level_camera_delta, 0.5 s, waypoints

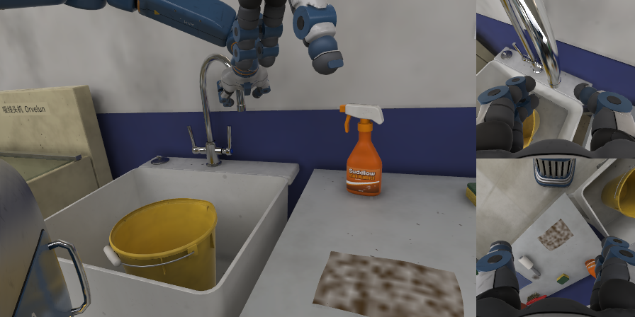R 45 15 350, 0 100 0, -37 0 93, 115, tips 0 -72 116, 15 70 117, -15 70 117. L -1 127 836, -9 62 78, 99 0 12, 49, tips 0 36 116, 15 -36 118, -15 -35 117. Camera 1243, -4 34 94, 99 11 0

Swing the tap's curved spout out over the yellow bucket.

R500500500 L495530536500500500488t500494500i500505499m500506500
